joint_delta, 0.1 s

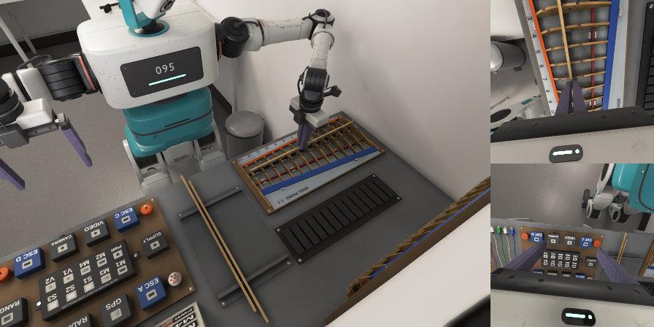R joints 116 78 -77 131 -59 114 -120, 269 -316 1052, 0 0 -100, 0 100 0, 128. L joints 59 87 -64 130 -96 88 136, 319 368 853, 0 3 -100, 100 5 1, 5. Torso joints 314. Base. Camera 799 -117 1535, -56 30 -77, 47 88 1

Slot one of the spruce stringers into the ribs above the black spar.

R500500500500500500500500 L500499500502499500498495 B500500500
